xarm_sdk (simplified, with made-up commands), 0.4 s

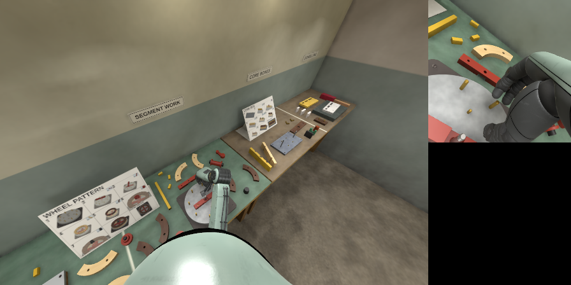R 532 -16 100, -1 1 -100, 87 50 0, 44, tips 19 24 149, 31 87 150, 8 88 149, -14 50 75. Base. Head -9 45. Camera 110 -12 876, 70 -11 -71, -15 -99 0
arm.set_servo_cartesian([532.1, -16.3, 100.3, -179.8, -0.5, 119.8])
arm.set_gripper_position(327)
arm.move_thumb(19.0, 24.3, 148.8)
arm.move_index(31.0, 87.5, 149.9)
arm.move_middle(7.7, 88.1, 149.5)
arm.move_ring(-13.7, 49.5, 75.1)
base.move(0.0, 0.0, 0.0)
head.move(-8.6, 45.1)

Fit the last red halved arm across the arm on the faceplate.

arm.set_servo_cartesian([605.1, 28.1, 91.2, -180.0, -0.1, 120.7])
arm.set_gripper_position(333)
arm.move_thumb(19.2, 23.7, 148.8)
arm.move_index(31.0, 87.8, 149.9)
arm.move_middle(7.6, 89.0, 149.5)
arm.move_ring(-13.7, 49.0, 79.4)
base.move(0.2, 0.0, 0.0)
